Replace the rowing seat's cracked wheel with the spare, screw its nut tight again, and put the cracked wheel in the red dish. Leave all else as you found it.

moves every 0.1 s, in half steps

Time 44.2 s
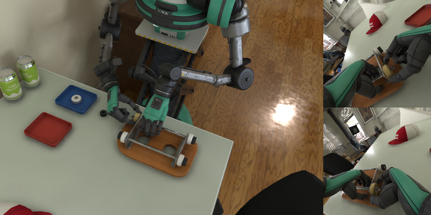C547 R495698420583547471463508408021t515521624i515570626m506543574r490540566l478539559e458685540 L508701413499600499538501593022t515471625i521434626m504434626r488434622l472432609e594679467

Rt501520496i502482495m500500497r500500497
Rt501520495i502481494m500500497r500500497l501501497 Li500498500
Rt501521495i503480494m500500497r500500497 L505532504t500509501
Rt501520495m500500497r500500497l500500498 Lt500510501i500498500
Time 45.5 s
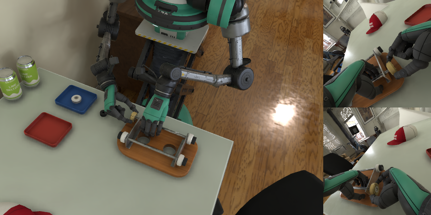C547 R492698421583547471463508408019t515522624i516569625m506544563r490542556l478542551e455684542 L508702413499600499538501593023t515471624i521433625m504434625r488434622l472432609e594679467

R461500513501500503500m500501500r499501499 Li500501500
R448494515505500510500 Lm501499501
R437486515509498522500 Lt500510502
R424484504513496539500
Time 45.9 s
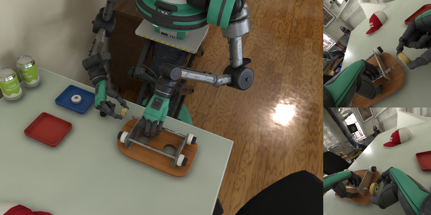C547 R481697425580553472462508408020t515522624i516569625m506545563r490543556l478542550e448682544 L508702413499600499538501593023t516472624i521434625m504434625r488434622l472432609e594679467

R417484489517494553500
R413486477520494561500 Lt499510502
R415486471520496563500
R416488467520496563500 Lm499499501
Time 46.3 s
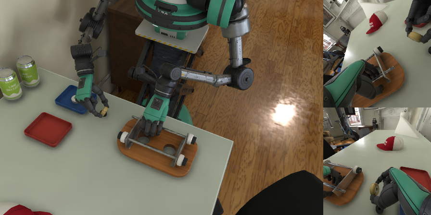C547 R463695422553583483463505407020t515522624i516569625m506545563r490543556l478542550e436678534 L508702413499600499538501593023t516472624i521434625m505435625r488434622l472432609e594679467

R419492466520494563500
R417494465520494563500 Li500501500
R419496464520496563500
R418498462520496563500
